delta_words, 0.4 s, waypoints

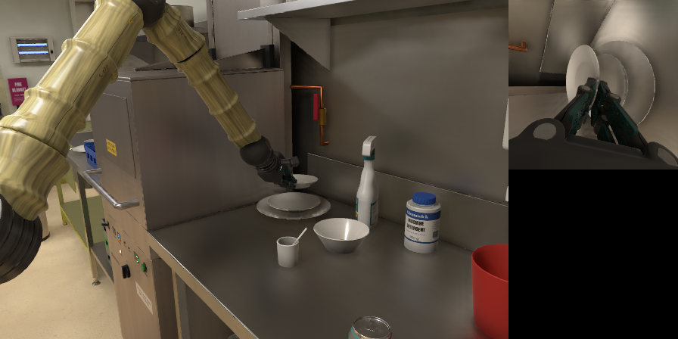R 89 398 1269, 41 62 67, -32 79 -53, 5. Camera 1425, -1 27 96, 100 4 0

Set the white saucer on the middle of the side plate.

R left 3 down 32 away 31 ccw 1 close 5
